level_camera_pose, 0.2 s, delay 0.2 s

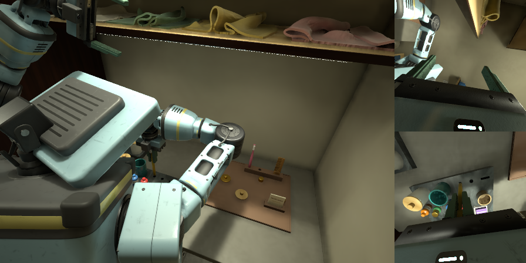R -171 602 658, 0 100 0, 93 0 -36, 11. L -190 87 557, 92 32 -21, 31 -95 -4, 110. Base. Camera 734, 2 57 82, 100 -3 0
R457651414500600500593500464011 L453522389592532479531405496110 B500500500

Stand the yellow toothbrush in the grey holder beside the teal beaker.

R457652414500600501593500464007
